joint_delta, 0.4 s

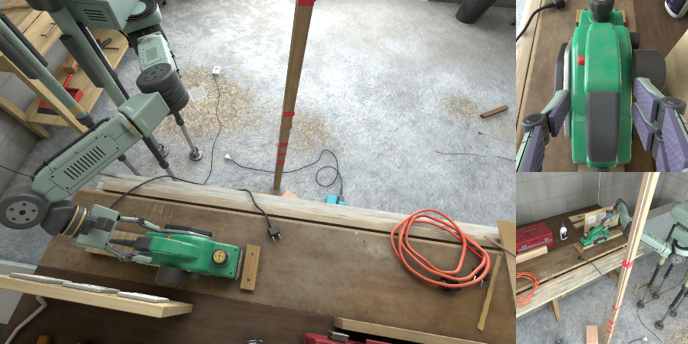R joints 52 106 97 71 -70 -109 65, 415 -624 152, 67 -2 -75, -1 -100 1, 62. Torso joints 619. Camera 707 -706 781, -7 45 -89, 99 15 0

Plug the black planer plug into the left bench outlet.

R453518425471453495509500
